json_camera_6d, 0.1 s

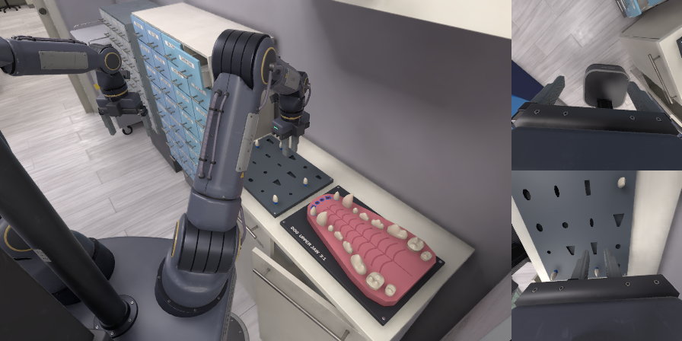R 108 -66 937, 4 75 66, 81 -42 41, 25. L -385 -122 912, 4 75 66, 99 4 -11, 110. Base. Camera 1454, -4 -75 -66
{"right": {"position": [0.108, -0.066, 0.937], "rotation": [-0.586, -0.518, 0.623, 0.809, -0.416, 0.414], "gripper": 0.025}, "left": {"position": [-0.385, -0.122, 0.912], "rotation": [0.108, -0.664, 0.740, 0.993, 0.042, -0.107], "gripper": 0.110}, "base": [0.000, 0.000, 0.000]}

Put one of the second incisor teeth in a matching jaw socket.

{"right": {"position": [0.075, -0.090, 0.972], "rotation": [-0.586, -0.520, 0.621, 0.809, -0.417, 0.415], "gripper": 0.025}, "left": {"position": [-0.385, -0.122, 0.912], "rotation": [0.108, -0.664, 0.739, 0.993, 0.041, -0.108], "gripper": 0.110}, "base": [0.000, 0.000, 0.000]}
